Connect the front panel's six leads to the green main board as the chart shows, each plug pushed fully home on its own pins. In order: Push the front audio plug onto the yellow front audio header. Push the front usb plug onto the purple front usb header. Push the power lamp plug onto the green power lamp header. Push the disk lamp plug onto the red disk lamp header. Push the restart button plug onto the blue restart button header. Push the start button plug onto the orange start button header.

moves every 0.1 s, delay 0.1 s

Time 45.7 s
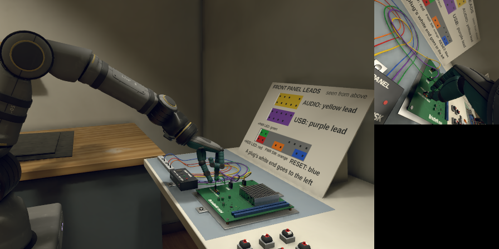C512 R515569423515594471598488513001t510528605i514544606m505537554e422493394

R499496502497500499500
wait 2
R500500499
hold
R500499500t502503500i499504500m500499507
R497491504500499500500t502499500i498509500
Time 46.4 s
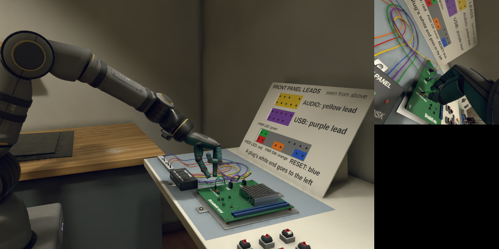C512 R515567423517592465598487514001t510527604i514544606m505537555e421493395

R492483509500497500500i499509500m500500506
R487477516500491500500t501498500i499506499
R484478521499485501500
R485485520499480501500
R487493516499478501500
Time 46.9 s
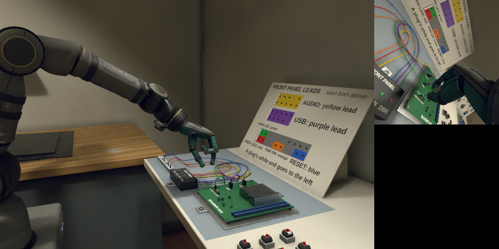C512 R510560430521592467596487527006t512526604i513552605m505537562e414491394

R486498516499478501500
R485499518499478501500
R483500520498478501500
R483500520498478501500
R483500520499478501500
